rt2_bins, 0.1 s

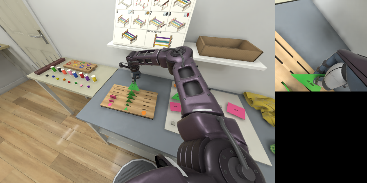R 592 -257 106, -31 22 -92, 71 -59 -38, 0, tips 12 31 105, 19 43 106, 6 43 106, -8 35 50, -18 33 46. Base. Head -28 47. Camera 122 -40 558, 60 -32 -73, -47 -88 0

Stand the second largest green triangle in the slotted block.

0 129 128 125 128 128 127 254 128 128 128 128 128 128 128 128 128 128 128 128 128 128 128 128 128 128 128 128
